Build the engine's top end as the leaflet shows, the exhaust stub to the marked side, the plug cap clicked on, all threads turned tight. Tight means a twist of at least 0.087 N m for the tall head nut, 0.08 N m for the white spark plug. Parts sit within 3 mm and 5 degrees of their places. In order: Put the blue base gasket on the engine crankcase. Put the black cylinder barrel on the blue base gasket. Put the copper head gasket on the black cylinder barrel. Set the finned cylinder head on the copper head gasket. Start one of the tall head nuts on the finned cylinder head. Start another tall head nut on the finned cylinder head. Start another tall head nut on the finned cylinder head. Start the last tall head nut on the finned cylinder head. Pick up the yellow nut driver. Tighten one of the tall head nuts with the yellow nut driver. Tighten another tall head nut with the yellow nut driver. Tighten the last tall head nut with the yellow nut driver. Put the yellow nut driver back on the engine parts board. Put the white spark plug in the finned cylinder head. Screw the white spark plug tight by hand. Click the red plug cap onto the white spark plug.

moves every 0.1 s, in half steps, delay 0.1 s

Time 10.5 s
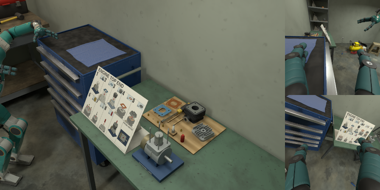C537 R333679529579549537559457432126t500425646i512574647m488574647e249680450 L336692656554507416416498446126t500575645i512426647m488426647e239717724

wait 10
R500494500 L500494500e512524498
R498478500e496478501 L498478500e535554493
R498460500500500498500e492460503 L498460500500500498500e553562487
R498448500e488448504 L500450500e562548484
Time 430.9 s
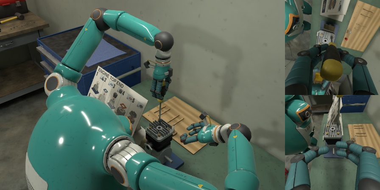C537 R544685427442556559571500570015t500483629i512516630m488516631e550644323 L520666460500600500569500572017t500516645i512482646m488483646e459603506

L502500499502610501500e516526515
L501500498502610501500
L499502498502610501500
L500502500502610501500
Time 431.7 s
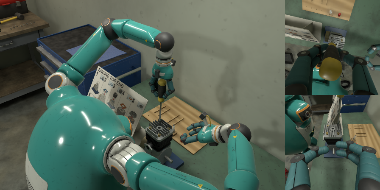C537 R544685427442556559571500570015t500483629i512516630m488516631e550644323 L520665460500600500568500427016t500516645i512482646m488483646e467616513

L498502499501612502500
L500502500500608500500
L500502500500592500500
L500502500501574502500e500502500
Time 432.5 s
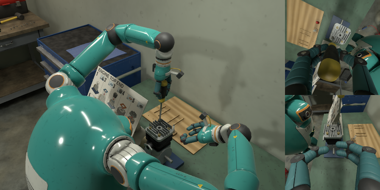C537 R544686427442556559571500570015t500483629i512516630m488516631e550644323 L519665460500600500445500417016t500516644i512482646m488483646e471623515

L500502500502566501500t500485494i500514495
L500502500502564501500t500482492i500516494m500514495
L500502500499564502500t500485494i500513495m500511496e499500502
L499502502499564502500t500483493i500515494m500513495e494490500
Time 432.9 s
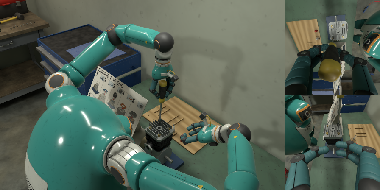C537 R544685427442556559571500570015t500483629i512516630m488516631e550645323 L519665460500600500415500447017t500516645i512482646m488483646e471624515

L499502502500564500500t500481491i500517493m500515494
L500502500500566500500t500479490i500518492m500517493
L500502500502566501500t500481492i500516494m500515495e499496498
L502500501502564501500t500480491i500517493m500515494
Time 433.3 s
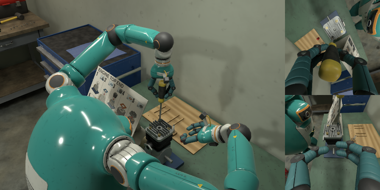C537 R544685427442556559571500570015t500483629i512516630m488516631e550644323 L519665460500600500400500498016t500516645i512483646m488483646e471624515

L500500500500564500500t500479490i500518493m500516493e502502501
L500502500499564502500t500482492i500515494m500514494
L500502500502564501500t500480491i500517493m500515494
L502502501502560501500t500479490i500518493m500516494
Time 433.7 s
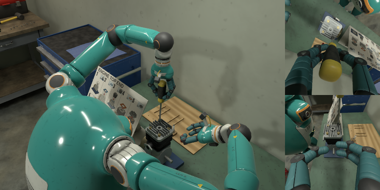C537 R544686427442556559571500570015t500483629i512516630m488516631e550644324 L519665460500600500410500544016t500516645i512483646m488483646e471624515

L500502500500538500500
L500502500500514500500
hold
hold
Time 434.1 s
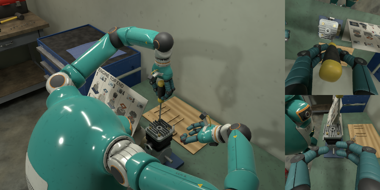C537 R544685427442556559571500570015t500483629i512516630m488516631e550644324 L519665460500600500427500568016t500516645i512483646m488483646e472627516

Lt500484493i500514495m500512495
Lt500494498i500505499m500504499
L500502500500498500500t500501500i500499500m500499500
L500502500500490500500t500502500i500498500m500498500
L500502500500456500500t500503500i500497500m500497500
L500500500500418500500t500504500i500496500m500496500e487474496
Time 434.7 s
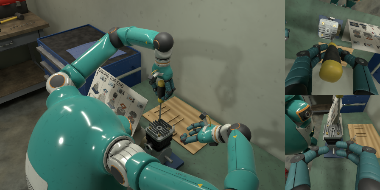C537 R544685427442556559571500570015t500483629i512516630m488516631e550644324 L519666460500600500423500564021t500519645i512481646m488481646e472627516

L501498498499402498500t500506500i500495500m500495500
L501498498499398498500i500497500m500497500
L500500500498398499500e485472494
L500498500498398499500
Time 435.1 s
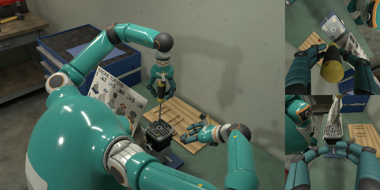C537 R544685427442556559571500570015t500483629i512516630m488516631e550644323 L519666460500600500400500497031t500525645i512476646m488477646e470622515

L500498500499398498500
L500500500501400498500
L501500498498400499500e485470487
L502498499498398499500t500497500i500503500m500503500
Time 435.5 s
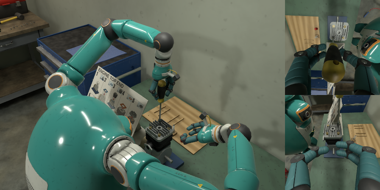C537 R544685427442556559571500570015t500483629i512516630m488516631e550644323 L519666460500600500429500430032t500525645i512476646m488477646e467616513

L500498500499398498500t500496500i500504500
L500500500499398498500t500496500i500504500m500504500e483472487
L500500500498400499500t500496500i500504500m500504500
L502498501498406499500t500496500i500504500
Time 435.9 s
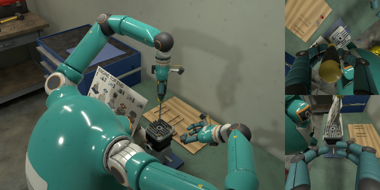C537 R544685427442556559571500570015t500483629i512516630m488516631e550644323 L519666460500600500496500400024t500521645i512480646m488480646e463610510

L502500501500440500500t500496500i500504500m500504500
Lt500501500i500504500
Lt500496498i500502499m500502499
L500500500500502500500t500487495i500508497m500508497
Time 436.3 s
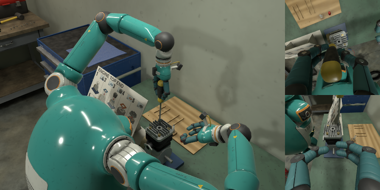C537 R544685427442556559571500570015t500483629i512516630m488516631e550645323 L520666460500600500531500405020t500520646i512483647m488482646e462607508

Lt500478491i500514495m500514495
Lt500478490i500516494m500516494
Lt500478490i500517493m500517493
Lt500479490
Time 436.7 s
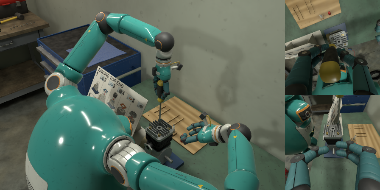C537 R544685427442556559571500570015t500483629i512516630m488516631e550645323 L520666460500600500531500405016t500517645i512484646m488483646e462607508

hold
L498500499500508500500
L498500499500534500500e501504502
L500500500500560500500
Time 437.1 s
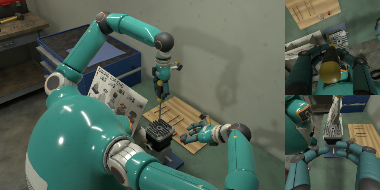C537 R544685427442556559571500570015t500483629i512516630m488516631e550645323 L519666460500600500526500403016t500517645i512484646m488483646e462607508

L500500500500570500500
L500500500502570501500
L500500500502570501500
L500500500501570502500e510516509
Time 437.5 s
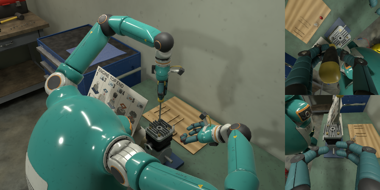C537 R544685427442556559571500570015t500483629i512516630m488516631e550645323 L519666460500600500475500403016t500517645i512484646m488483646e464610510

L499500502499570502500
L499500502500566500500
L500500500500492500500
hold
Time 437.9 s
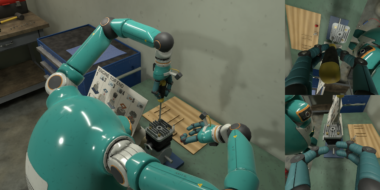C537 R544685427442556559571500570015t500483629i512516630m488516631e550644324 L519666460500600500436500423016t500517645i512484646m488483646e466614512

hold
hold
hold
L500500500500514500500
L500500500500530500500
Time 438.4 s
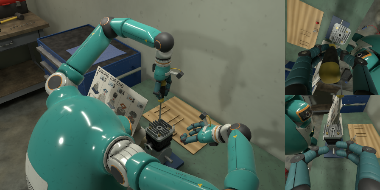C537 R544685427442556559571500570015t500483629i512516630m488516631e550644324 L519666460500600500449500414016t500517644i512484646m488483646e466613512

L500500500500538500500e503506503
L500500500502538501500
L500500500502536501500
R500500500 L499500502500536500500
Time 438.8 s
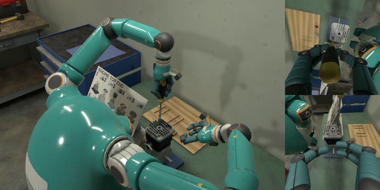C537 R544686427442556559571500570015t500483629i512516630m488516631e550644324 L519666460500600500429500429016t500517645i512484646m488483646e466615512

L499500502500538500500
L499500502500538500500
L500500500501538502500
L500500500501536502500
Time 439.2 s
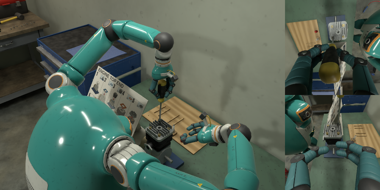C537 R544686427442556559571500570015t500483629i512516630m488516631e550643324 L519666460500600500413500451016t500517645i512484646m488483646e467617514

L499500502500528500500
L499500502500518500500
L499500502500514500500
L500500500500512500500
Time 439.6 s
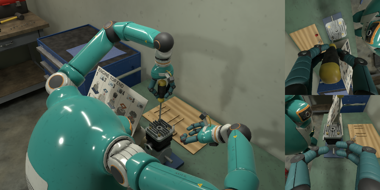C537 R544686427442556559571500570015t500483629i512516630m488516631e550643324 L519666460500600500405500470016t500517645i512484646m488483646e469619514

L499500502500512500500
L501500502500514500500e498498499
L501500502500514500500
L500500500502512501500
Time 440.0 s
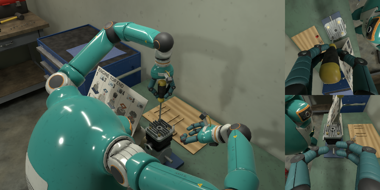C537 R544686427442556559571500570015t500483629i512516630m488516631e550644324 L519666460500600500402500478016t500517645i512484646m488483646e469620514

L500500500500498500500
hold
hold
hold
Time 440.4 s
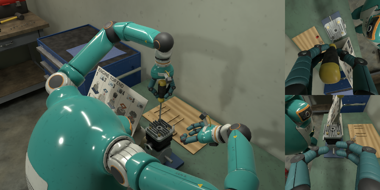C537 R544686427442556559571500570015t500483629i512516630m488516631e550644323 L519666460500600500402500479016t500517645i512484646m488483646e469620514

hold
L500500500500514500500
L500500500500528500500
L499500502500534500500
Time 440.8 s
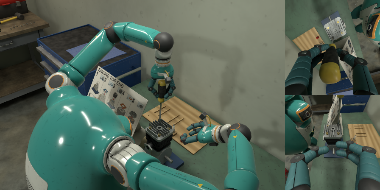C537 R544686427442556559571500570015t500483629i512516630m488516631e550644323 L519666460500600500401500486016t500517645i512484646m488483646e469620514

L501500502502534501500
L501500502502526501500
L500500500500516500500
L500500500500498500500
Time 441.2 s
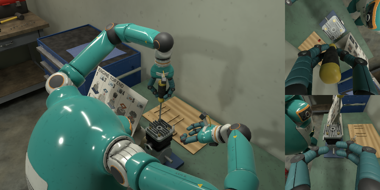C537 R544686427442556559571500570015t500483629i512516630m488516631e550644323 L519666460500600500400500506016t500517645i512484646m488483646e470622515

hold
hold
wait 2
Lt500484493i500513495m500513495
L500500500500498500500t500495498i500505499m500505499
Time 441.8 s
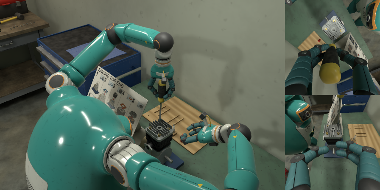C537 R544686427442556559571500570015t500483629i512516630m488516631e550644323 L519666460500600500400500504016t500517645i512484646m488483646e470622515

Lt500501500i500499500m500499500
Lt500502500i500498500m500498500
Lt500502500i500497500m500497500
L500500500500492500500t500503500i500496500m500496500
L500500500500456500500t500505500i500494500m500495500
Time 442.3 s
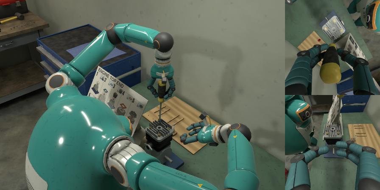C537 R544686427442556559571500570015t500483629i512516630m488516631e550644323 L519665460500600500400500503021t500520645i512482646m488481646e470622515

L500500500500416500500m500497500
L502500501499398498500e484470491
L502500499499394498500
L500498500499394498500m500499500
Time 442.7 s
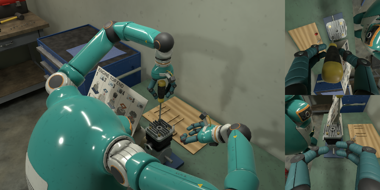C537 R544686427442556559571500570015t500483629i512516630m488516631e550644323 L519666460500600500411500454031t500524645i512476646m488477646e468618514

L500500500498394499500t500497500i500503500m500503500e485470487
L500500500498396499500i500504500m500504500
L502498501498396499500t500496501
L500500500498394499500t500496500i500504500m500504500e486470483
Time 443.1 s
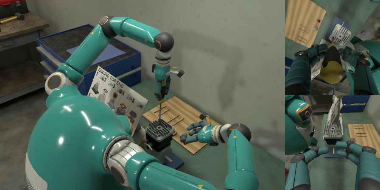C537 R544686427442556559571500570015t500483629i512516630m488516631e550645323 L519666460500600500469500405027t500523645i512478646m488479646e465612511

L500500500501400498500t500496500i500504500m500504500
L500498500501438498500t500501500m500499500
Lt500501500i500501500m500499500
Lt500491497i500505499m500507498
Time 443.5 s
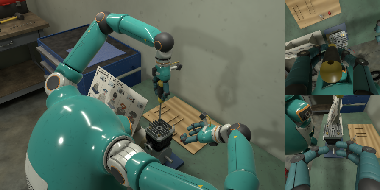C537 R544685427442556559571500570015t500483629i512516630m488516631e550645323 L519666460500600500533500406023t500521646i512482646m488480647e462607508

L500500500t500482493i500511496m500514496
L500500500500502500500t500476489i500517493m500519493
Lt500478490
L500500500500502500500
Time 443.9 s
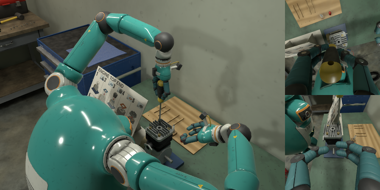C537 R544686427442556559571500570015t500483629i512516630m488516631e550645323 L520666460500600500534500406019t500518645i512483646m488481646e462607508

Lm500518493
hold
hold
L501498498500514500500
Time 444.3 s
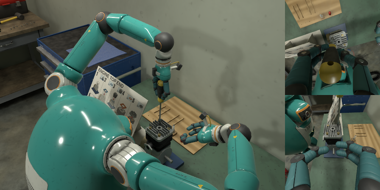C537 R544686427442556559571500570015t500483629i512516630m488516631e550645323 L520666460500600500533500406018t500518645i512483646m488481646e462607508

L500498500500530500500
L500500500500536500500
L500500500500536500500
L500500500499536502500
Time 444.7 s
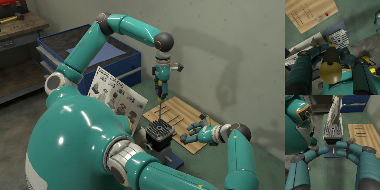C537 R544686427442556559571500570015t500483629i512516630m488516631e550645323 L520666460500600500514500401018t500518645i512483646m488482646e463608509

L500500500500536500500e503506503
L500500500500492500500
Li500512496m500519493
hold
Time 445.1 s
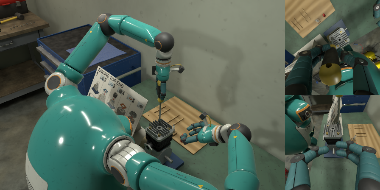C537 R544686427442556559571500570015t500483629i512516630m488516631e550645323 L520666460500600500507500400016t500517644i512487645m488481646e463609510

hold
hold
L500500500500514500500t500484494i500507497m500517494
L500500500500530500500t500486495i500505498m500515495
L500500500500536500500
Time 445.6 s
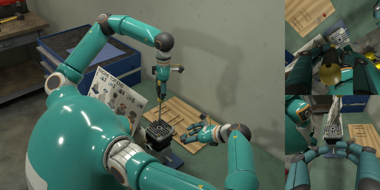C537 R544686427442556559571500570015t500483629i512516630m488516631e550645323 L520666460500600500501500400017t500517645i512487645m488481646e463609510

L498500501500534500500t500484493i500508497m500517494
L498500501502528501500t500482492i500510496m500519493
L500500500500490500500t500481491m500520492
hold
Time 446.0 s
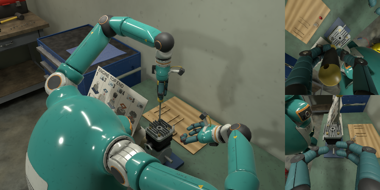C537 R544686427442556559571500570015t500483629i512516630m488516631e550645323 L520666459500600500481500402015t500517644i512488645m488481647e464611511

hold
Li500507497m500521492
hold
L500498500500498500500t500482492i500506497m500518493
L499496502500492500500t500484493i500505498m500517493
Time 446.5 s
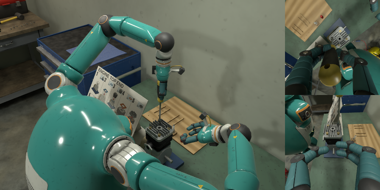C537 R544686427442556559571500570015t500483629i512516630m488516631e550645323 L520666459500600499490499401015t500517644i512489645m488481647e464611511

L500488500500490500500t500485494
L500476500500492500500i500504499m500518493
L500462506t500486495
L502452521500502500500t500491497i500499500m500515495
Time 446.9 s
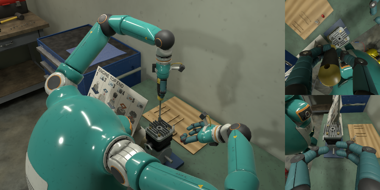C537 R544685427442556559571500570015t500483629i512516630m488516631e550645323 L520663460500600499496499400015t500516644i512488645m488480647e464610510

L506456543500500500500t500492497m500514495
L512476572499488502500t500490496i500500499m500515494
L515502590499478504500t500488495i500502499m500516494e481510528
L516526594499474502500t500487494i500503499m500518493
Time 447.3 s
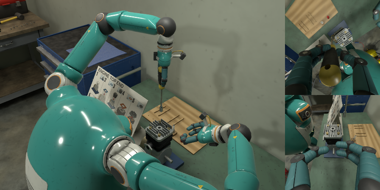C537 R544686427442556559571500570015t500483629i512516630m488516631e550645323 L522656471499600499501499400016t500517645i512488644m488480647e461609512

L514544586501472502500t500487495
L511564574501472502500
L512574566501472502500
L511578562499474502500
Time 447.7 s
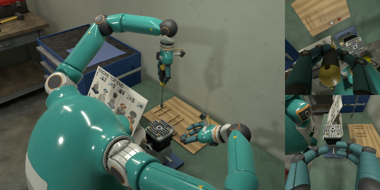C537 R544686427442556559571500570015t500483629i512516630m488516631e550645323 L525666489497600499521499402016t500517645i512488644m488480647e458614519

L511578562499474502500
L511578562499474502500e500532523
L512576560499474502500
L511576562499474502500
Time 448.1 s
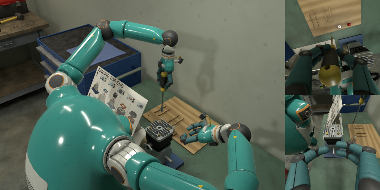C537 R544686427442556559571500570015t500483629i512516630m488516631e550645323 L527684502495600497540499408016t500517645i512488645m488480647e458622526

L509576561501474502500
L508576557502476501500
L507570546500480500500
L507562533500486500500
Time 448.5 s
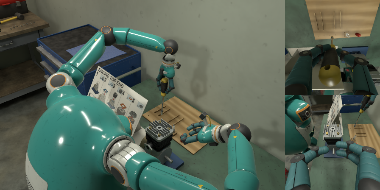C537 R544686427442556559571500570015t500483629i512516630m488516631e550645323 L529700514495600496556500417016t500517645i512488644m488480647e459631530

L504554520500492500500i500502500
L502548509500496500500
L499538502
L501524498
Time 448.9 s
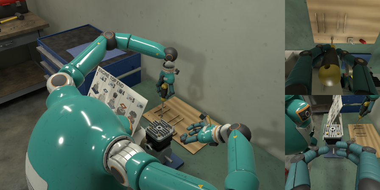C537 R544686427442556559571500570015t500483629i512516630m488516631e550645323 L530711518494600495561500421016t500517645i512488645m488480647e460638532

L501514498
hold
hold
hold
